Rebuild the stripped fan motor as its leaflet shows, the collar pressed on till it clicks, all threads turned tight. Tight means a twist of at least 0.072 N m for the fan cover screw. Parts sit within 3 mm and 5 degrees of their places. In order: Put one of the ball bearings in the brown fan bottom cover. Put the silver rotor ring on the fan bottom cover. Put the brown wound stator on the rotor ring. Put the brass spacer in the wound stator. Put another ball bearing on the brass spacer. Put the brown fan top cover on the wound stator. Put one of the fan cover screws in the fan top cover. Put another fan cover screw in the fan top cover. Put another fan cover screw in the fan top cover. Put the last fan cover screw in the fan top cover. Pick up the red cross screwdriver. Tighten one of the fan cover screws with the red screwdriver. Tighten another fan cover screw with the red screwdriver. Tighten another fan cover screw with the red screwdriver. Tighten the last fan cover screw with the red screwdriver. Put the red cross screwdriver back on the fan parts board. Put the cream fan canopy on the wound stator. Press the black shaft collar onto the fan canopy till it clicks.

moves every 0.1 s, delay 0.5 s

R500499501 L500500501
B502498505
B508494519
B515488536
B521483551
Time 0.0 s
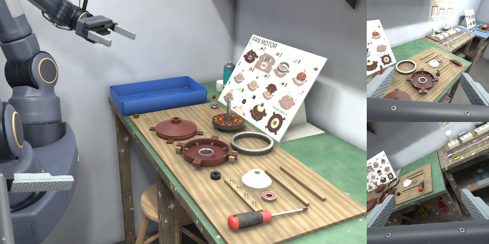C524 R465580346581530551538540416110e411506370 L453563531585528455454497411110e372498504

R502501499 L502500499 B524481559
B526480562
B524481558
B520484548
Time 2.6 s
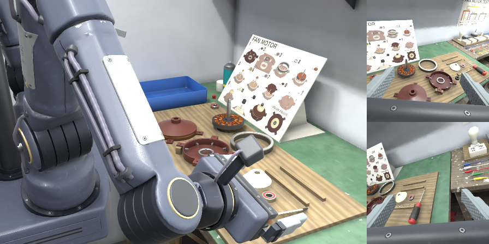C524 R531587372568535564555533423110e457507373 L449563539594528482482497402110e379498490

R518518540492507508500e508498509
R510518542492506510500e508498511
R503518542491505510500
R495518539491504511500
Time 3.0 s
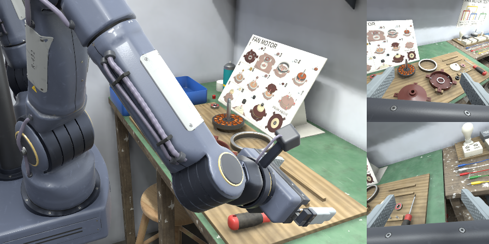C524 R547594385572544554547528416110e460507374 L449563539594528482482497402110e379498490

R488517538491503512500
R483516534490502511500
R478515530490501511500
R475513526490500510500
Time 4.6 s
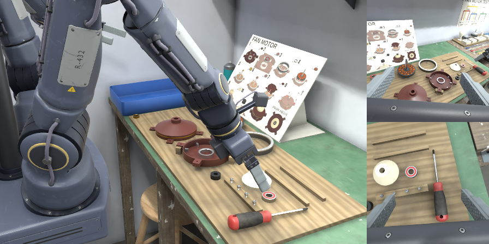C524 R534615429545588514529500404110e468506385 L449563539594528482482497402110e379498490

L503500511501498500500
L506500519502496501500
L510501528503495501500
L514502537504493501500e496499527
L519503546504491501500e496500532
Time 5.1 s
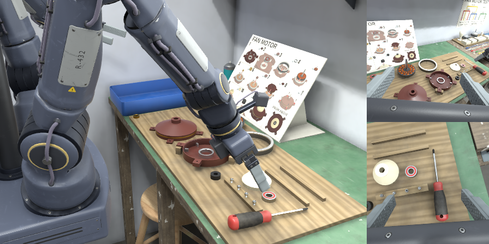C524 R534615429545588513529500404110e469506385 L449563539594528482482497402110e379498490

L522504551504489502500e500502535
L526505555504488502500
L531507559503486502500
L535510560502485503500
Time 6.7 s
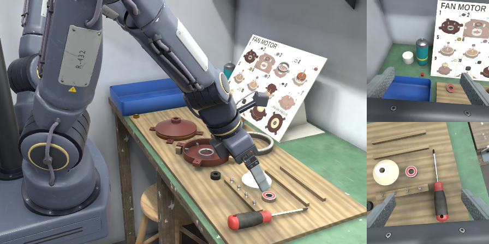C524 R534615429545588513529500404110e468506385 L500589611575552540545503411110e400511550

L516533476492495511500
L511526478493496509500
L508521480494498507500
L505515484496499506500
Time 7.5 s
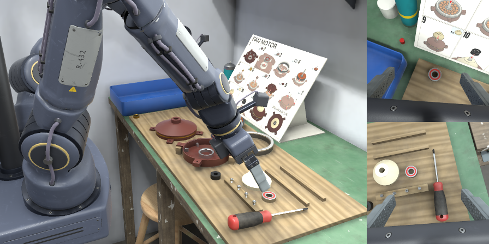C524 R534615429545588513529500404110e468506385 L522621598543583536564500423110e430532561

hold
hold
L498498500
hold
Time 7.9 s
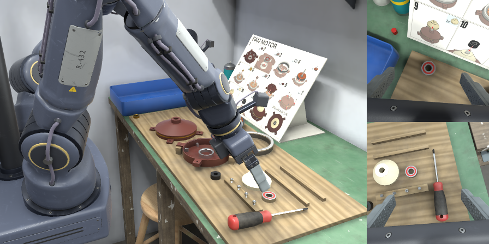C524 R534615429545588513529500404110e468506385 L523625595539586533565500424110e434535561

hold
L499499499
hold
L499499499500500500460
L499503499500500500460
L499509499500500500460
L499511499
L499509500
L499506500501500500460
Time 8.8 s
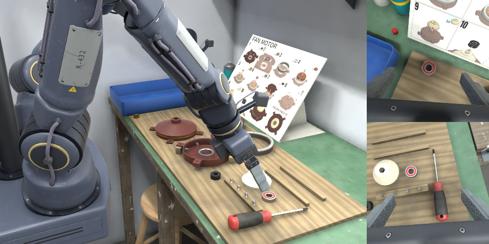C524 R534615429545588513529500404110e468506385 L523624595539586533565500424110e434535561

L499503500500500500470
hold
hold
hold
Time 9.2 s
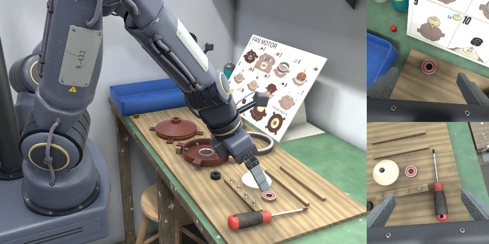C524 R534615429545588513529500404110e468506385 L523628594539586533565500424092e435536561

hold
L504507503
L510515506
L513519508
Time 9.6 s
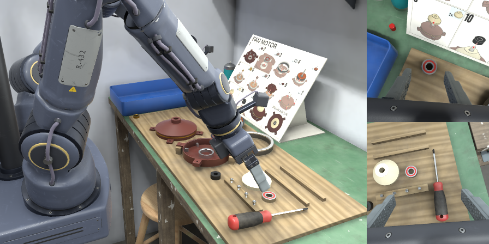C524 R534615429545588513529500404110e468506385 L523630595539586533565500424054e435537561

L512518508
L506516505
L502512501
L500505500
L499501499
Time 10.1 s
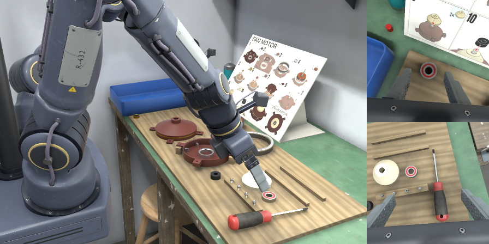C524 R534615429545588513529500404110e468506385 L526634596538586533565500424054e438540562

hold
hold
L500499500501499500460
L500499500501499500460
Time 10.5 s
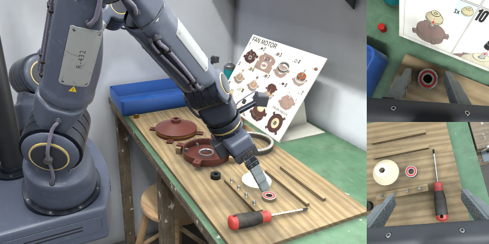C524 R534615429545588513529500404110e468506385 L529641598538586533565500424054e442547563

L499499499500500500460
hold
hold
L500499499500500500460
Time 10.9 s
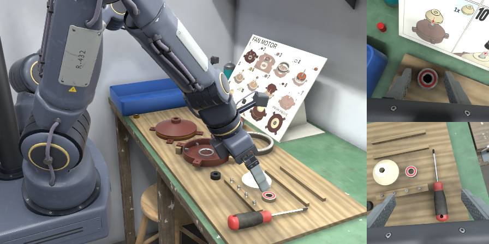C524 R534615429545588513529500404110e468506385 L529641598538586533565500424054e442547563

L499499500500500500490
L499499500500500499490
L499499500500500499490
hold
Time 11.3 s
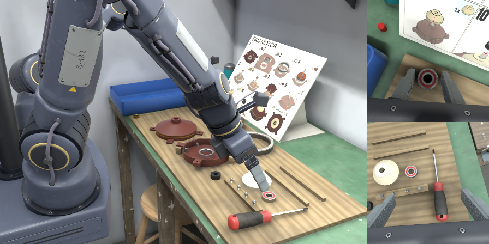C524 R534615429545588513529500404110e468506385 L529641598538586534566500424036e442547563

hold
hold
hold
L499488499
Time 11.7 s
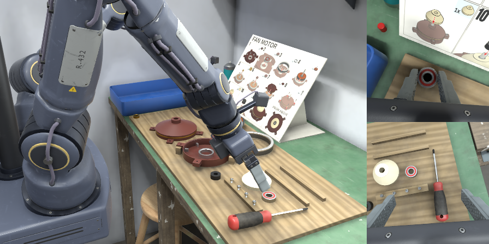C524 R534615429545588513529500404110e468506385 L529641598539586534566500424033e442547563

L499475498
L498463491500502500500
L496461480500503500500
L494473464500505500500
L492490451500508501500e497475483
L491500446500509501500e500478482
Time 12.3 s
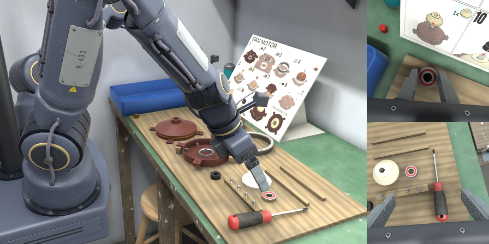C524 R534615429545588513529500404110e468506385 L529638598539586534566500425033e442546563

L491501444500509500500
L490501444500509500500
L490501443500509500500
L490501444500509500500
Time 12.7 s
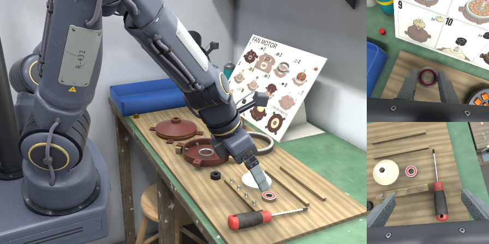C524 R534615429545588513529500404110e468506385 L527625587541586531561500421033e436536560

L490501443499509500500
L490501443499509500500
L491502444500509500500
L490502443500509500500
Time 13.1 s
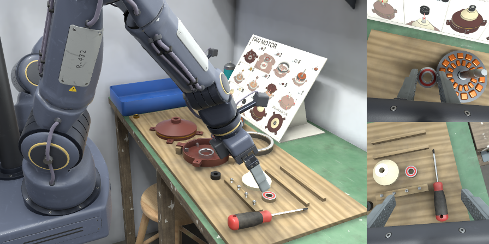C524 R534615429545588513529500404110e468506385 L524626563545586526549501413033e437526551

L490501444500509500500
L490501445500509500500
L490502445500509500500
L491503451500508500500
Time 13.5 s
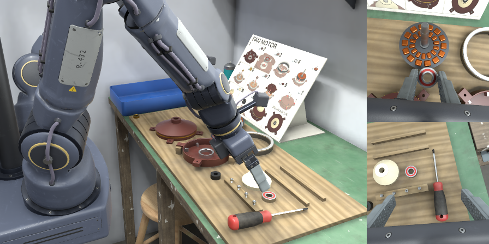C524 R534615429545588513529500404110e468506385 L520626538548586519537500407033e438521543

L492505457499507500500
L495511475
L497514491
L499509499
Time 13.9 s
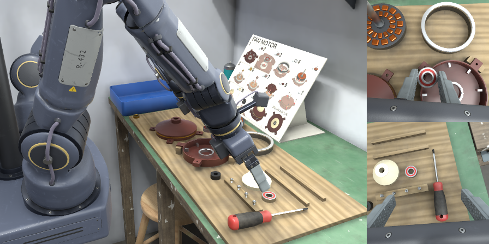C524 R534615429545588513529500404110e468506385 L516627514550586513524500403033e442518534

L499503501
hold
hold
hold
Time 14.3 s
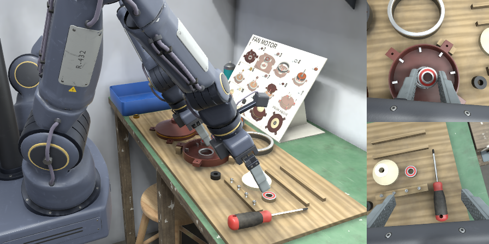C524 R534615429545588513529500404110e469506385 L514631499551586509517500401033e447519528

hold
L499504502
L499509504
L500511504
L500510502
L499509501
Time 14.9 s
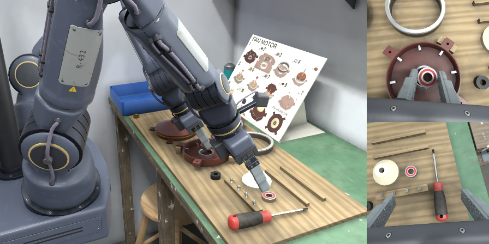C524 R534615429545588513529500404110e468506385 L514633499551586508517500401033e449521528

L499506500
L499506499
L500503500
hold
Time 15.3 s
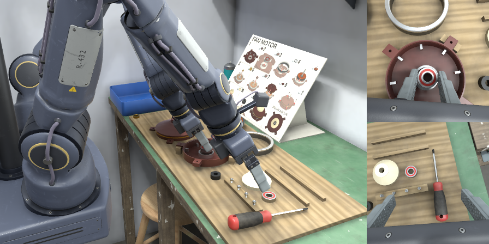C524 R534615429545588513529500404110e468506385 L514636500551586508517500401033e451523528

hold
L500501500
L500500500500500500516
hold
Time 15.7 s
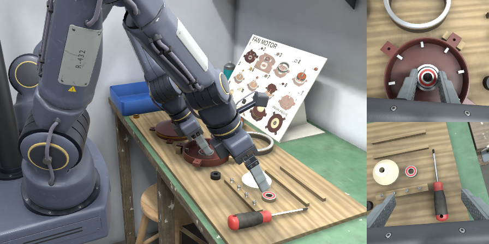C524 R534615429545588513529500404110e469506385 L514639500551586509517500401033e453525529

hold
hold
hold
hold
hold
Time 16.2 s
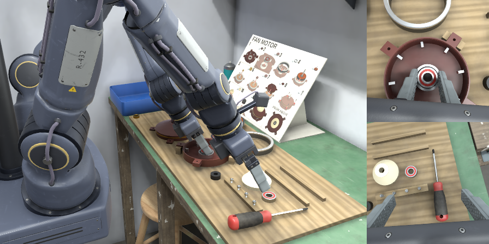C524 R534615429545588513529500404110e469506385 L514639500551586509517500401033e453525529

hold
R501501510500499500496 L499489500
R503503522500498500489 L498479501
R504505535500496499500 L493472509500498500500
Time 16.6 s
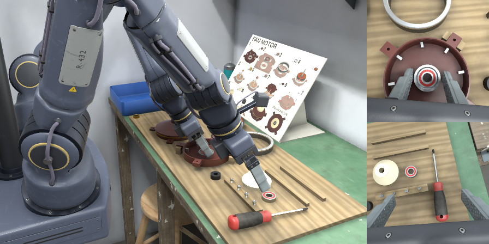C524 R534615429545588513529500404110e469506385 L515639500551586509517500401049e453525529

R505507544501495499481 L486472519500496501500
R507508550501494499500 L478477531500494501500
R507508551500494499492 L473487539500493501500
R507508552500494499500 L471491544500492501500
R507507551501494499492 L470492544500492501497
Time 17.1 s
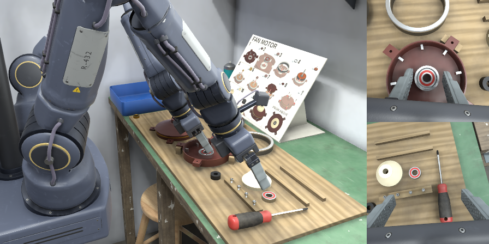C524 R535616433544588514530500405110e472507386 L514634500551586509517500401049e450522528

R507507550501494499500 L470491542499492501500
R507508551501494499495 L469491543499491501500
R507508550501494499500 L471492542500492501500
R507508549501494499500 L471492542500492501500
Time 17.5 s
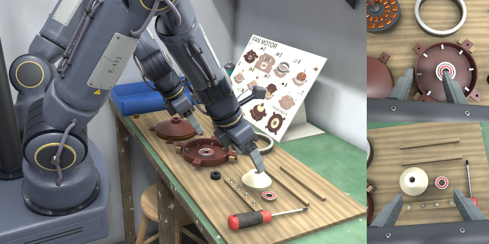C524 R538620454544588518538500407083e485512396 L506625512549586513525500403049e436513533

R507508549500494499500 L470491542500491501500
R507507549501494499500 L471491541500492501500
R507506545501495499500 L473492538500493501500
R506506538501495499500 L477493533500493501500
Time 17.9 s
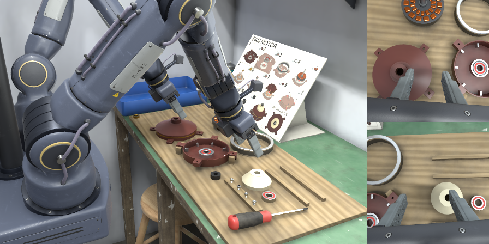C524 R541624476543587523546500411070e496519409 L493621531546587518537499407046e421508537

R504504529 L483494525500495501500
R503502519501498499500 L488496516500497501500
R501500509 L494497507
L498498501501499500500
